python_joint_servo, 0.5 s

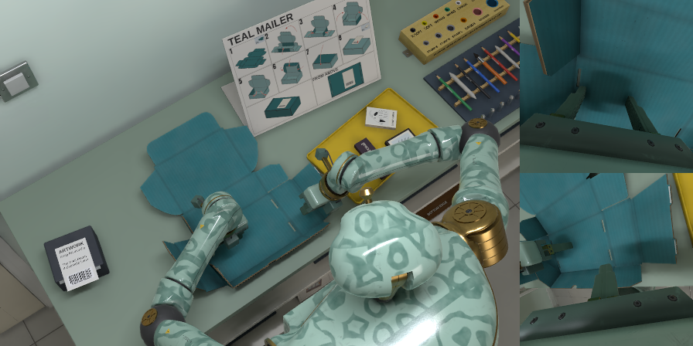R joints 57 51 -79 126 74 -76 100, 378 -127 101, 22 35 -91, -3 -93 -36, 0. L joints 54 18 -73 85 83 -105 94, 449 69 15, 4 0 -100, -2 -100 0, 72. Torso joints 384. Base. Camera -100 333 1570, 38 -26 -89, -57 -82 -1
right.servo_j([1.000, 0.894, -1.387, 2.203, 1.298, -1.328, 1.752])
right.gripper.move(0.000)
left.servo_j([0.939, 0.317, -1.280, 1.489, 1.443, -1.838, 1.642])
left.gripper.move(0.072)
torso.move(0.384)
base.move(0.000, 0.000, 0.000)

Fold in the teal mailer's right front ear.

right.servo_j([0.756, 0.991, -1.453, 2.388, 0.865, -1.312, 1.931])
left.servo_j([0.924, 0.312, -1.282, 1.464, 1.417, -1.810, 1.616])
torso.move(0.383)
